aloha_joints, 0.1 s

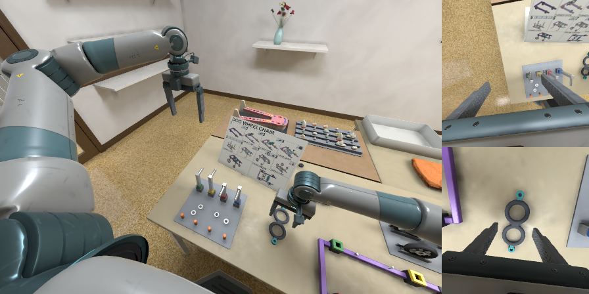R joints 70 31 -96 118 -113 83 -86, 473 -102 53, 0 0 -100, 10 100 0, 86. L joints 114 59 -100 101 -76 98 -138, 572 391 383, 0 0 -100, 0 -100 0, 128. Torso joints 807. Base. Head 24 43. Camera 132 36 711, 67 30 -68, 41 -91 0
[1.991, 1.030, -1.753, 1.768, -1.325, 1.703, -2.406, 1.00, 1.226, 0.549, -1.679, 2.052, -1.971, 1.457, -1.500, 0.68, 0.807, 0.000, 0.000, 0.000, 0.425, 0.747]

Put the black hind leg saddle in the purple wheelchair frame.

[1.991, 1.029, -1.753, 1.768, -1.325, 1.703, -2.406, 1.00, 1.205, 0.545, -1.691, 2.034, -1.997, 1.440, -1.507, 0.68, 0.807, 0.000, 0.000, 0.000, 0.425, 0.747]
